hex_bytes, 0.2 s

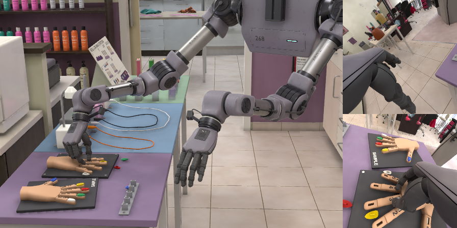R -326 703 1715, 25 97 -3, -56 12 -82, 9, tips 15 28 124, 22 61 124, 5 43 74, -11 40 66, -27 38 59. L 38 599 1330, -11 99 -9, 48 14 87, 96, tips 15 12 123, 26 -105 124, 5 -106 125, -16 -106 122, -40 -102 103. Base. Camera 739, -1 30 95, 100 2 0

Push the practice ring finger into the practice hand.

80080F7C7800800800D72800800800800819803800800800800800800800800800800800800800800800000800800800800800800800800800800800800800800800800800800
